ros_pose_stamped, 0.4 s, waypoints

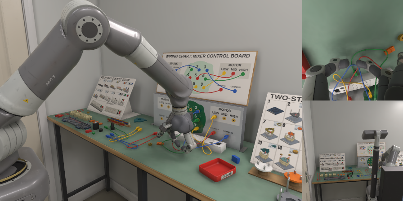R 666 -143 30, 19 9 -98, 16 98 12, 17, tips 0 -21 158, 30 125 157, 0 19 160, -30 125 157. Base. Camera 47 -651 416, 65 73 -22, 75 -66 -1
pose: {position: {x: 0.6657, y: -0.1433, z: 0.0297}, orientation: {x: 0.085, y: 0.991, z: 0.054, w: 0.093}}
gripper: {position: 0.0166}
thumb: {thumb_x: 0.0000, thumb_y: -0.0210, thumb_z: 0.1579}
index: {index_x: 0.0303, index_y: 0.1248, index_z: 0.1566}
middle: {middle_x: 0.0000, middle_y: 0.0189, middle_z: 0.1599}
ring: {ring_x: -0.0303, ring_y: 0.1247, ring_z: 0.1566}
base: {forward: 0.0000, left: 0.0000, turn_left: 0.000}

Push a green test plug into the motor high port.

pose: {position: {x: 0.6739, y: -0.1484, z: 0.0095}, orientation: {x: 0.138, y: 0.985, z: 0.040, w: 0.093}}
gripper: {position: 0.0165}
thumb: {thumb_x: 0.0000, thumb_y: -0.0213, thumb_z: 0.1579}
index: {index_x: 0.0303, index_y: 0.1252, index_z: 0.1572}
middle: {middle_x: 0.0000, middle_y: 0.0194, middle_z: 0.1607}
ring: {ring_x: -0.0303, ring_y: 0.1252, ring_z: 0.1561}
base: {forward: 0.0002, left: 0.0000, turn_left: 0.000}
